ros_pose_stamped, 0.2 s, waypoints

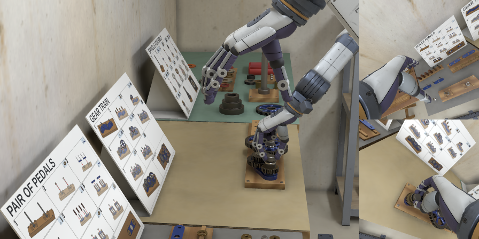R 389 -309 87, -1 0 -100, 100 -3 -1, 18, tips 15 30 124, 23 63 125, 6 64 125, -10 43 56, -22 42 51. L 440 337 458, 0 0 -100, -100 0 0, 96, tips 15 12 123, 21 -106 124, 4 -106 125, -13 -107 122, -28 -104 102. Base. Camera 422 1222 727, 13 -93 -33, -99 -13 -2
right_pose: {position: {x: 0.3893, y: -0.3093, z: 0.0870}, orientation: {x: -0.719, y: -0.695, z: 0.002, w: 0.002}}
right_gripper: {position: 0.0180}
right_thumb: {thumb_x: 0.0147, thumb_y: 0.0302, thumb_z: 0.1237}
right_index: {index_x: 0.0235, index_y: 0.0628, index_z: 0.1252}
right_middle: {middle_x: 0.0062, middle_y: 0.0636, middle_z: 0.1252}
right_ring: {ring_x: -0.0099, ring_y: 0.0429, ring_z: 0.0563}
right_little: {little_x: -0.0218, little_y: 0.0415, little_z: 0.0512}
left_pose: {position: {x: 0.4403, y: 0.3369, z: 0.4584}, orientation: {x: 0.707, y: -0.707, z: 0.000, w: 0.000}}
left_gripper: {position: 0.0960}
left_thumb: {thumb_x: 0.0151, thumb_y: 0.0120, thumb_z: 0.1231}
left_index: {index_x: 0.0211, index_y: -0.1057, index_z: 0.1242}
left_middle: {middle_x: 0.0040, middle_y: -0.1062, middle_z: 0.1253}
left_ring: {ring_x: -0.0125, ring_y: -0.1069, ring_z: 0.1215}
left_little: {little_x: -0.0281, little_y: -0.1044, little_z: 0.1022}
base: {forward: 0.0000, left: 0.0000, turn_left: 0.000}

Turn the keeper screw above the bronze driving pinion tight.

right_pose: {position: {x: 0.3909, y: -0.3097, z: 0.0875}, orientation: {x: -0.869, y: -0.495, z: 0.000, w: 0.001}}
right_gripper: {position: 0.0029}
right_thumb: {thumb_x: 0.0151, thumb_y: 0.0376, thumb_z: 0.1220}
right_index: {index_x: 0.0227, index_y: 0.0578, index_z: 0.1240}
right_middle: {middle_x: 0.0061, middle_y: 0.0590, middle_z: 0.1234}
right_ring: {ring_x: -0.0101, ring_y: 0.0427, ring_z: 0.0556}
right_little: {little_x: -0.0213, little_y: 0.0413, little_z: 0.0514}
left_pose: {position: {x: 0.4404, y: 0.3372, z: 0.4578}, orientation: {x: 0.707, y: -0.707, z: 0.000, w: 0.000}}
base: {forward: 0.0000, left: -0.0001, turn_left: 0.000}
